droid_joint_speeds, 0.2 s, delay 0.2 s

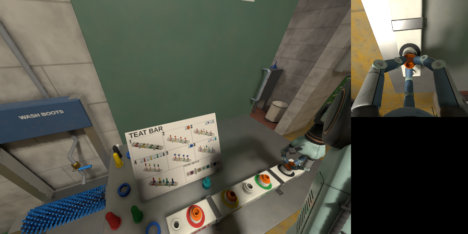R joints 68 13 102 12 61 -39, 178 -418 109, 0 0 -100, 82 -57 0, 18, tips 0 -16 146, 14 9 145, -15 7 146. Torso joints 127. Base. Camera 71 179 574, 77 -29 -56, -36 -93 0

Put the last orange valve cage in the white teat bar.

[-0.01, 0.03, 0.03, 0.01, -0.06, 0.00, 0.98, 0.000, 0.000, 0.000, 0.000, 0.000, 0.000, 0.000, 0.000, 0.000, 0.000, 0.000, 0.000, 0.00]
